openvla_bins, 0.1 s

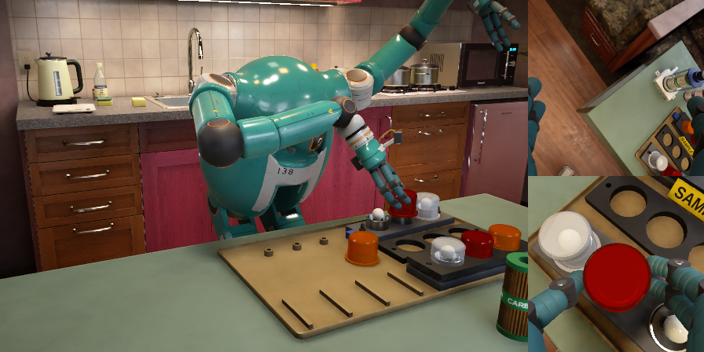R 310 45 1089, 59 81 3, -31 26 -92, 51, tips 0 -34 145, 12 34 147, -12 34 147. L 657 -379 1298, 46 86 -19, -25 -8 -96, 126, tips 0 75 145, 12 -74 147, -12 -74 147. Base. Camera 418, 1 -96 -27

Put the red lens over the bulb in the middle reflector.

128 132 129 128 128 128 74 128 128 128 128 128 128 128 128 128 128 128 128 128 128 128 255 128 128 128 128 128 128 128 128 128 128 128 128
